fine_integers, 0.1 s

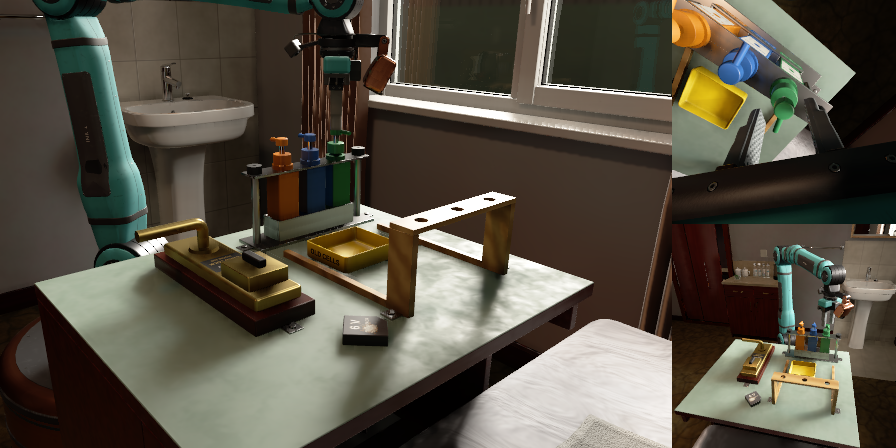R 453 255 208, 0 0 -100, -73 69 0, 43. Camera 1263 -512 386, -68 65 -33, 69 73 1
45323,25472,20766,12399,-28835,32,4284

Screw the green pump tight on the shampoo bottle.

45276,25518,20853,20545,-23828,-13,4284
